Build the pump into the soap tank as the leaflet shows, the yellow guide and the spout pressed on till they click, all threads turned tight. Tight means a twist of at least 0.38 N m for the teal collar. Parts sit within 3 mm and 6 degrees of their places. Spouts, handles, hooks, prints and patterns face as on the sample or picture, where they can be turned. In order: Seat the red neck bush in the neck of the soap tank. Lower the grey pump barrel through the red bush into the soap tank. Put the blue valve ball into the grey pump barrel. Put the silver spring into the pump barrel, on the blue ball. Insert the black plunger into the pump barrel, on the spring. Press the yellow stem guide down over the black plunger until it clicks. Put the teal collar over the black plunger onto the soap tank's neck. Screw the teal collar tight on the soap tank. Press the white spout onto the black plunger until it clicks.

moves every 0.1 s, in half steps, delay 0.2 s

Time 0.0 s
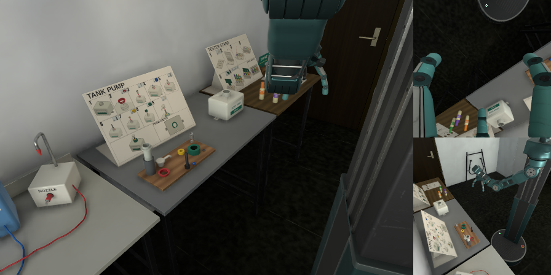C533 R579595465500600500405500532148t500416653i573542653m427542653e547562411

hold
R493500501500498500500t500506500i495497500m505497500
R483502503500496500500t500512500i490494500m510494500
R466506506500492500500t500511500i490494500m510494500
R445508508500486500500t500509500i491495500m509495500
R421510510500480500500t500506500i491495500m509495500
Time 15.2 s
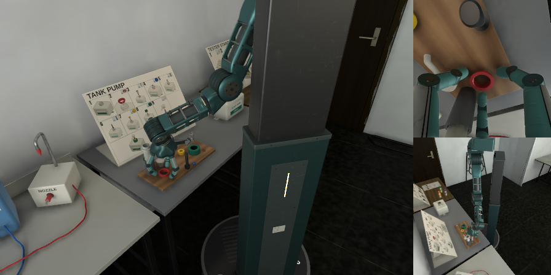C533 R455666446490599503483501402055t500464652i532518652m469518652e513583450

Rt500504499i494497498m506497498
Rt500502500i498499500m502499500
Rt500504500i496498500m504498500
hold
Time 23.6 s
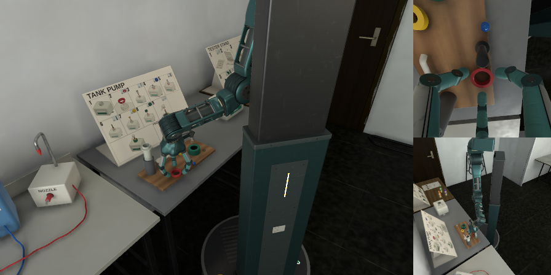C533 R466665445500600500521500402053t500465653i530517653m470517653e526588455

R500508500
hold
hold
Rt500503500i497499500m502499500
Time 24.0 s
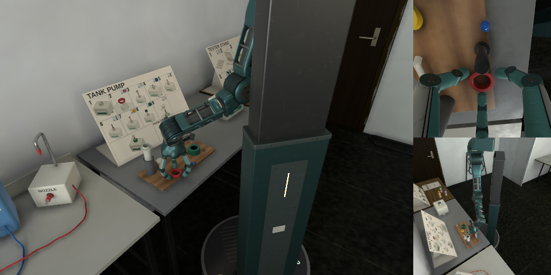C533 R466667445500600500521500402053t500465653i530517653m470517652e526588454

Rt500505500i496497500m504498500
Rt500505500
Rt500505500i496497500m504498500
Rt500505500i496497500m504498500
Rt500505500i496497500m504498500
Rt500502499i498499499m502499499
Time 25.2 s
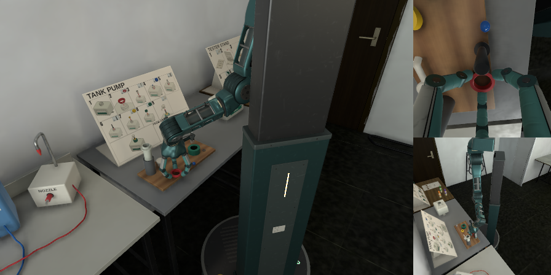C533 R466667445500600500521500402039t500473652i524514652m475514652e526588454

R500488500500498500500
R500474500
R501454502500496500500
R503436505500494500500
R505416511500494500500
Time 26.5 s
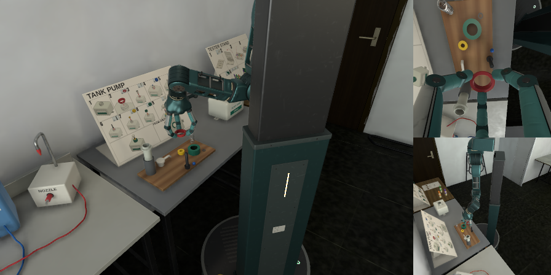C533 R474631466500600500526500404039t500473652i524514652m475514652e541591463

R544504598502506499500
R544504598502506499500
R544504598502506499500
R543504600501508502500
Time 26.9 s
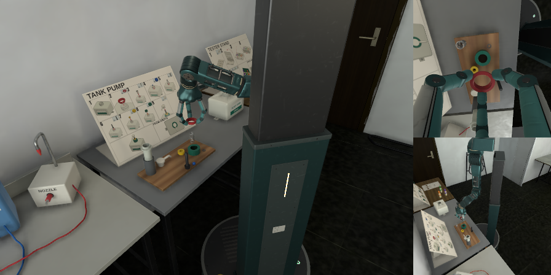C533 R483631484500600499523499403039t500473652i524514652m475514652e549591464

R543504600501508502500
R544504601503506500500
R543506600502506499500
R543506600502506499500
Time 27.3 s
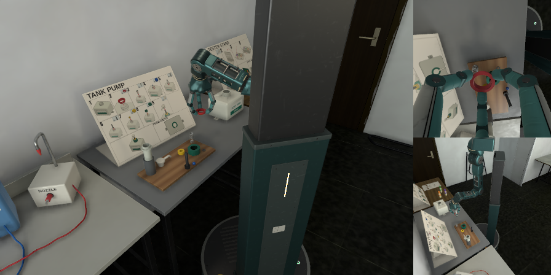C533 R494632509500600499517499401039t500473652i524514652m475514652e553590461

R544504601503506500500
R544504601503506500500
R541504601502506499500
R542504602502508499500
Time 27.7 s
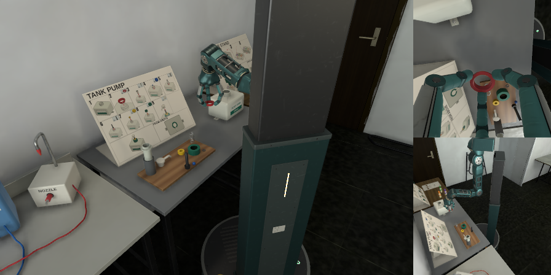C533 R504633530500600499512499401039t500473652i524514652m475514652e547591464

R544502601502508499500
R543502600502506499500
R541504598503506500500
R539504587503506500500
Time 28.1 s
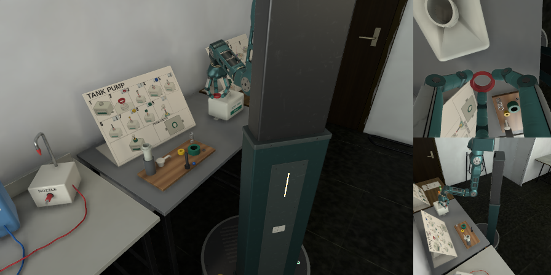C533 R512633550500600499508499400039t500473652i524514652m475514652e542590473

R534502574500506500500
R528502561
R523504550502502499500
R515506536502502499500
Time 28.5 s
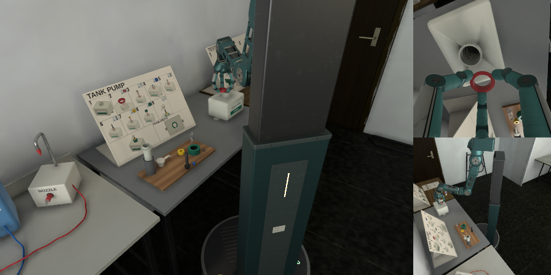C533 R521634569500600499503499400039t500473652i524514652m475514652e539587489

R508506521
R504502509
hold
R500500500
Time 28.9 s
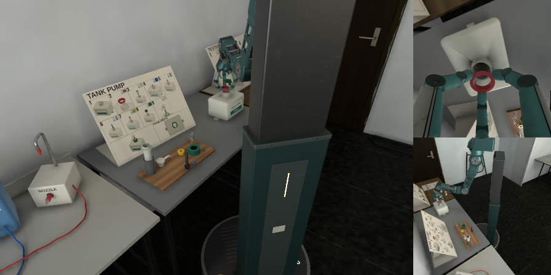C533 R523635575500600499502499400039t500473652i524514652m475514652e539585494

hold
R500502500
R502508503t500507498i488495495m511495496
R506516505501502502500i488495495m511495496
R507518507i488495495m511495496
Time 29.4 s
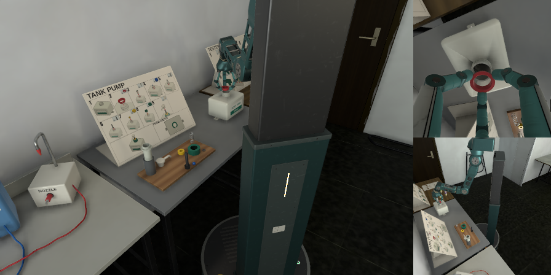C533 R523636575500600500502500400039t500473652i524514652m475514652e539585494

R505518504i488495495m511495496
R502516503502500499500i489495495m511495496
R501516502t500506498i491496497m508496497
Rt500502499i497499499m503499499
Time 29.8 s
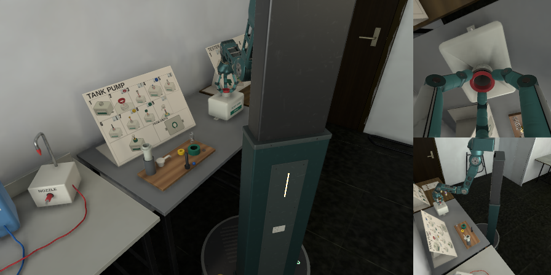C533 R524640576500600500502500400039t500473652i524514652m475514652e540585494

R499504498t500499500i500500501m499500500
Rt500498500i501501500m499501500
Rt500498500i501501500m498501500
Rt500498500i502501500m498501500
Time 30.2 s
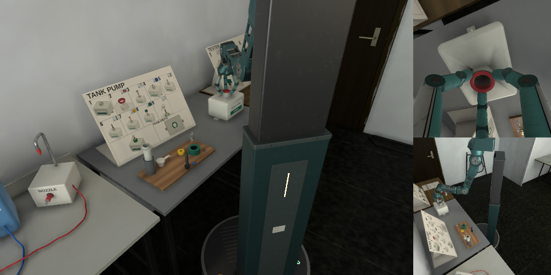C533 R524641576500600501502501400042t500471652i525515652m474515652e540585494

Rt500494500i504503500m496503500
R500500500i505503500
hold
Ri502501500
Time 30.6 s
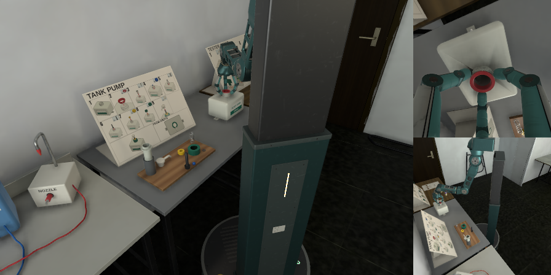C533 R524641576500600501502501400051t500466652i529517652m470517652e540585494

hold
hold
R498492497
R494484492500498500500
R484480474
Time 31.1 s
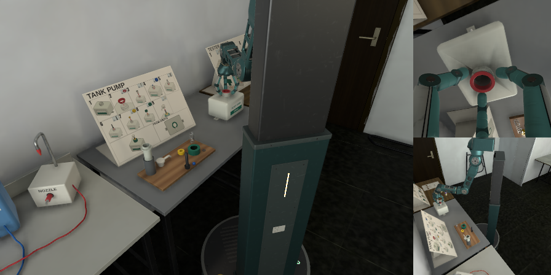C533 R524641576500600501502501400054t500465652i531518652m469518652e540585493

R471478455500496500500t500501500i499499500m501499500
R457474435500494500500t500503499i496498499m504498499
R448472422498492501500t500501500i499499500m501499500
R443472415497492500500t500502500i497498500m503498500
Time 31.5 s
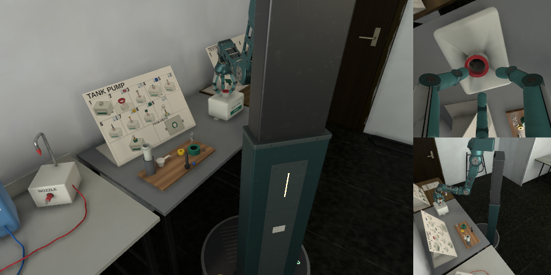C533 R518636567500600501505501400052t500466652i530517652m470517652e539588486

R442472414499492498500t500499501i501501501m499501501
R442472414498492501500
R442472414498492501500
R441474412498492501500
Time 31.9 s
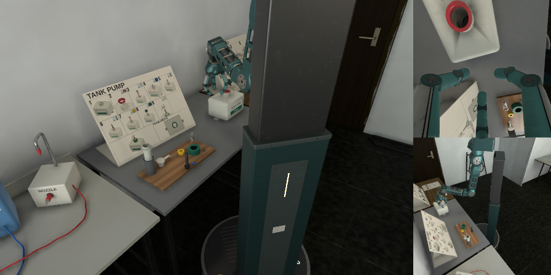C533 R506629548500600501511501401050t500466653i529517652m471517652e540590475

R441476412497492500500
R441480412497492500500
R439484413498492501500
R439486413498492501500
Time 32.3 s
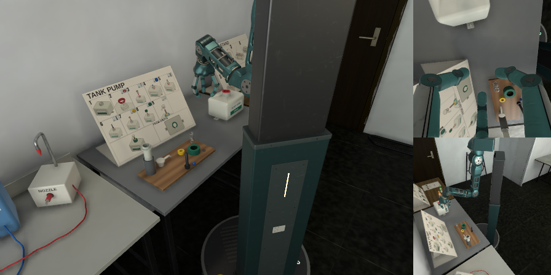C533 R493624529500600501517501401051t500466653i530517653m471517652e541590469

R440490410498490501500
R439496409498490501500
R439498409497492500500
R438502411497492500500
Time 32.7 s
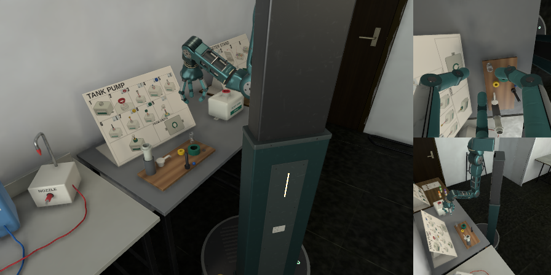C533 R480622509500600501524501403051t500466653i530517653m471517652e540590467

R438506411498492501500
R440512410498492501500
R441514412497492500500
R441516412497492500500
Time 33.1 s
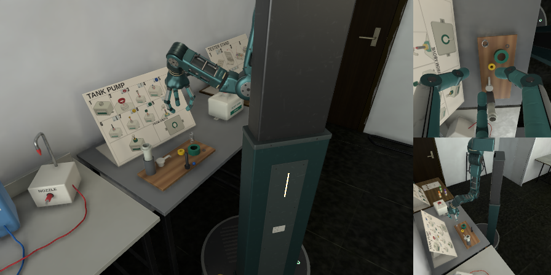C533 R466623489500600501529501404052t500466653i530517653m470517652e533590466

R441518412498492501500
R441518412500492500500
R442518414500492500500
R448518422498492501500
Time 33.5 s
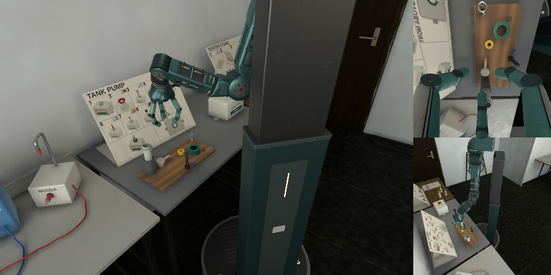C533 R455627472500600500534500406052t500466653i530517653m470517652e525588463

R457516435498492501500
R463512448498494501500
R470510457498496501500
R478510469
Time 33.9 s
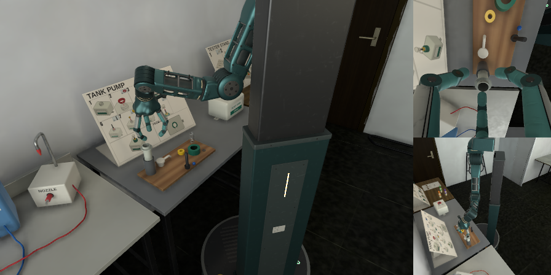C533 R444631455500600500540500408052t500466653i530517653m470517652e513584455

R488510479498498501500
R496506491
R499502498
hold
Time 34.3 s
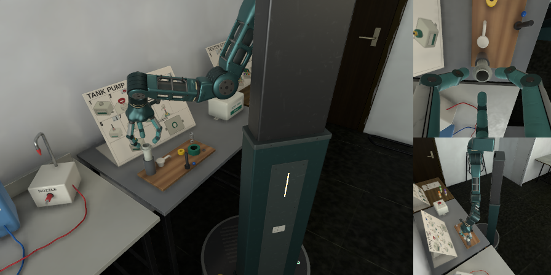C533 R440633450500600500541500409052t500466653i530517653m470517652e510582453

hold
R500508500
R501518502
R503524500
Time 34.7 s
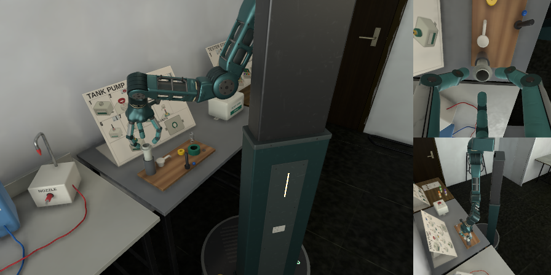C533 R440633450500600500541500409052t500466653i530517653m470517652e510582453

R503528500
R500526500
R500520500
hold
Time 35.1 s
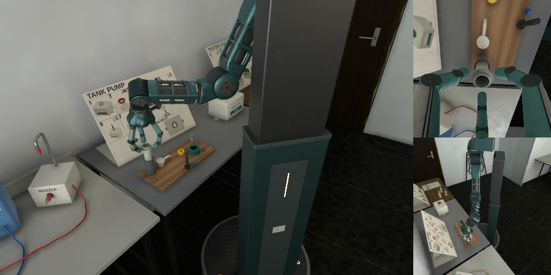C533 R440639450500600500541500409052t500466653i530517653m470517652e511582453

hold
Rt500503500i497498500m502499500
Rt500509500i492496500m507496500
Rt500513500i489494500m510494500
Rt500512500i489494500m510494500
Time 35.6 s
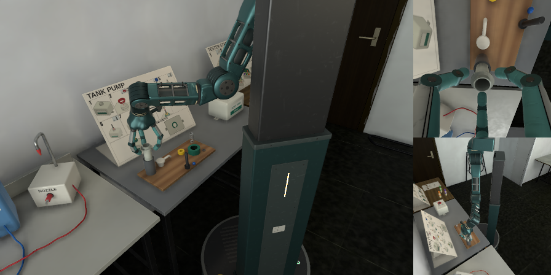C533 R440640450500600500541500409049t500467653i528516653m471517652e511582453

Rt500502499i497498499m502499499
Rt500504497i493496496m507496496
Rt500507495i489494493m511494494
Rt500508496
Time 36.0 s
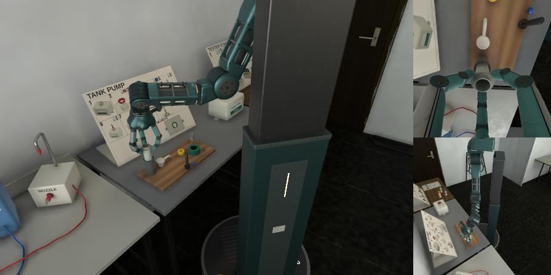C533 R440640450500600500541500409038t500474654i524514654m476514653e511582453

hold
Ri490494496
hold
hold
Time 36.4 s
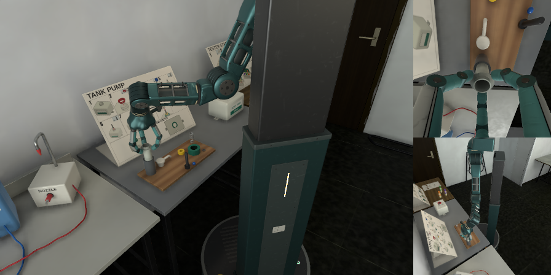C533 R440640450500600500541500409036t500474652i523513652m477514652e511582453

R500490500
R500478500
R500458500
R500438500
R500430500
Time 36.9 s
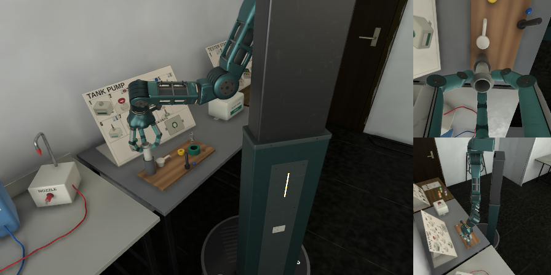C533 R440638450500600500541500409036t500474652i523513652m477513652e511582453

R501432502
R503448505
R508466514500502500500
R521478534502504499500
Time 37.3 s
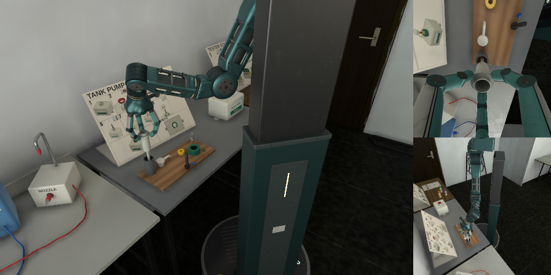C533 R441622450499600499541500409036t500474652i523513652m477513652e509581453

R535484554502506499500
R546488570500508500500
R556490580499508498500
R559492585500508500500
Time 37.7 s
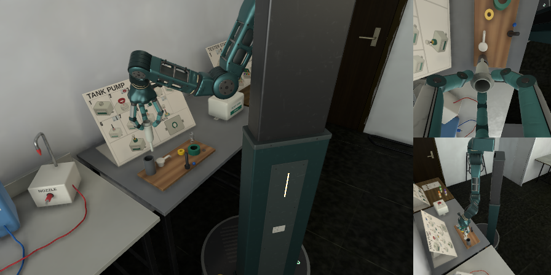C533 R446618459500600500538500408036t500474652i523513652m477513652e514584457

R559492588500508500500
R557492589502510499500
R558492586502510499500
R558494586502508499500
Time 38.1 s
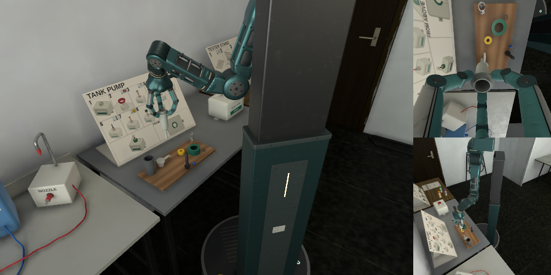C533 R459616478499600499532499405036t500474652i523513652m477513652e525588464

R558494586502508499500
R558492586500510500500
R558492586500510500500
R558494586502510499500
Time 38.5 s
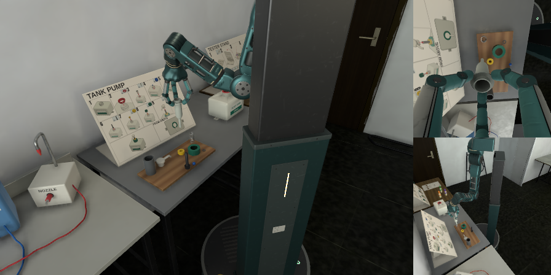C533 R470614495500600499526500404036t500474652i523513652m477513652e531589467

R558494586502510499500
R556492588502508499500
R557492589502508499500
R557492589503510500500
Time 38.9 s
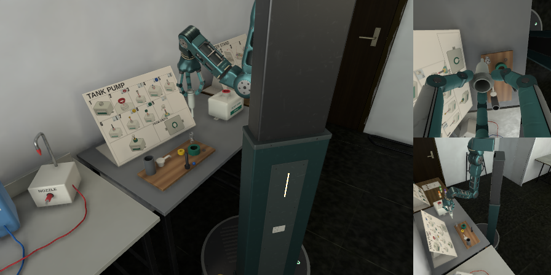C533 R484613516500600499518499402036t500474652i523513652m477513652e536590471

R558492586502510499500
R558492586502508499500
R558492586502508499500
R558494586502510499500
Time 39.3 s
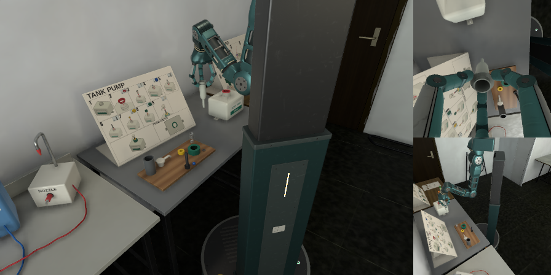C533 R497611535500600499512499401036t500474652i523513652m477513652e535589478

R558492586502510499500
R558492586503510500500
R557492585501510502500
R550494575500508500500
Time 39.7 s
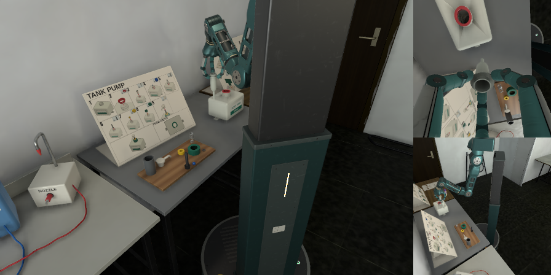C533 R508610552500600499506499400036t500474652i523513652m477513652e535587485

R542494563502506499500
R534496552502506499500
R528498544
R521502530502502499500
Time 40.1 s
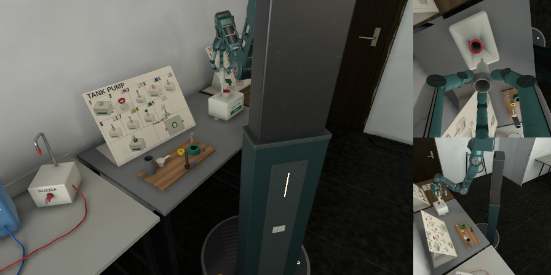C533 R520608570500600499499499400036t500474652i523513652m477513652e537583499

R514504520502502499500
hold
R501500502
hold
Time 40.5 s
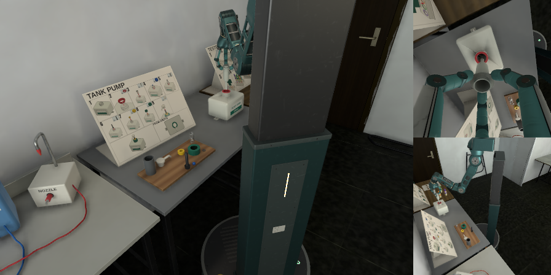C533 R524609576500600500497500400036t500474652i523513652m477513652e537582502

hold
R500510500
R501524502500500503500
R501542502498500504500
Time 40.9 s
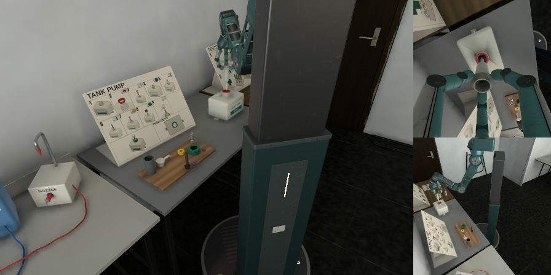C533 R524609576500600500497500400036t500474652i523513652m477513652e538582501

R500554500498500504500i491493496m510493495
R500554500
R500546500
R500542500
